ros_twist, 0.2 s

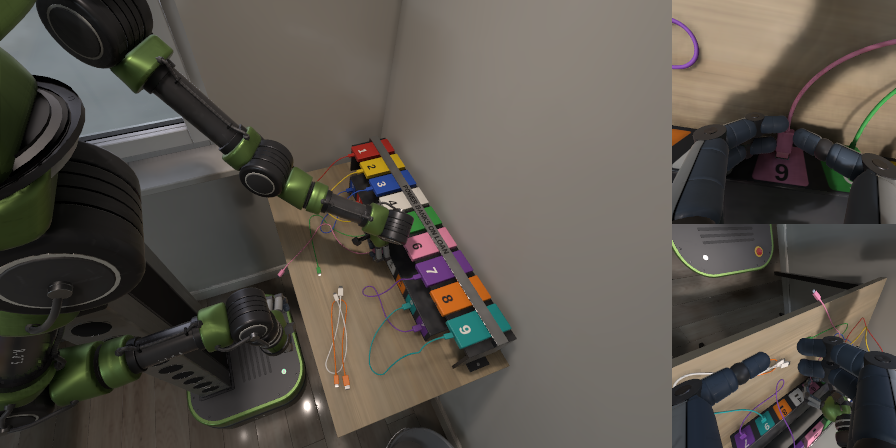R 232 -158 120, 24 53 -81, 0 84 55, 25, tips 0 -22 129, 12 20 130, -12 20 131. L 546 -12 22, -1 -3 -100, -6 100 -3, 9, tips 0 17 128, 12 -4 131, -12 -14 130. Base. Camera 254 -455 910, 20 54 -82, 94 -33 1

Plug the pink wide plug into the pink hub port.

right_twist: {linear: {x: 0.000, y: 0.000, z: 0.000}, angular: {x: 0.00, y: 0.00, z: 0.00}}
right_gripper: {position: 0.025}
right_thumb: {thumb_x: 0.000, thumb_y: 0.000, thumb_z: 0.000}
right_index: {index_x: 0.000, index_y: 0.000, index_z: 0.000}
right_middle: {middle_x: 0.000, middle_y: 0.000, middle_z: 0.000}
left_twist: {linear: {x: 0.017, y: -0.001, z: 0.001}, angular: {x: 0.00, y: -0.11, z: 0.00}}
left_gripper: {position: 0.000}
left_thumb: {thumb_x: 0.000, thumb_y: 0.000, thumb_z: 0.000}
left_index: {index_x: 0.000, index_y: 0.000, index_z: 0.000}
left_middle: {middle_x: 0.000, middle_y: 0.000, middle_z: 0.000}
cmd_vel: {linear: {x: 0.000, y: 0.000}, angular: {z: 0.00}}
